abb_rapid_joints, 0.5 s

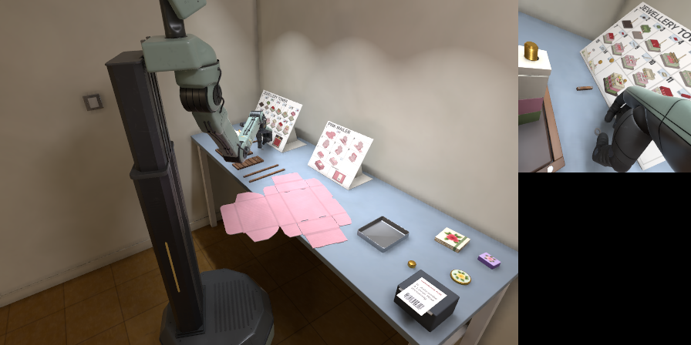R joints -65 31 73 -3 -67 5, 371 640 22, -1 -1 -100, 50 87 -1, 13, tips 22 33 129, 23 79 131, 8 52 89, -13 48 80. Torso joints 628. Base. Camera 137 -1033 824, 10 86 -50, 99 -15 -5
MoveAbsJ [-64.7,30.7,72.6,-2.7,-67.1,4.8], vmax, fine, tool0;
g_MoveTo 13.2;
Set_thumb [22.5,33.5,128.9];
Set_index [23.5,79.2,130.6];
Set_middle [8.1,52.3,89.4];
Set_ring [-13.4,47.9,79.6];
Set_torso [627.5];
Set_base [0.0,0.0,0.0];

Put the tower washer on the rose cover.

MoveAbsJ [-64.9,30.3,72.0,-3.1,-65.4,5.3], vmax, fine, tool0;
Set_thumb [22.5,33.2,129.0];
Set_index [23.5,79.3,130.6];
Set_middle [7.7,52.3,89.4];
Set_ring [-13.5,48.2,79.6];
Set_base [0.1,0.0,0.0];
